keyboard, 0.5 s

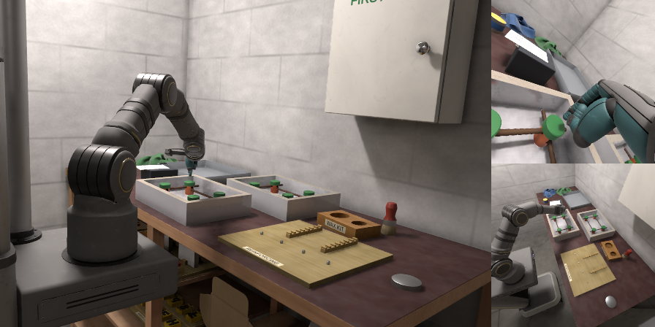R -173 288 1434, -9 94 33, 4 -33 94, 0, tips 17 37 67, 15 40 104, 5 37 63. Camera 1199, 1 17 99, 100 -6 0

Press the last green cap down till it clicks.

> a52 f2 s41
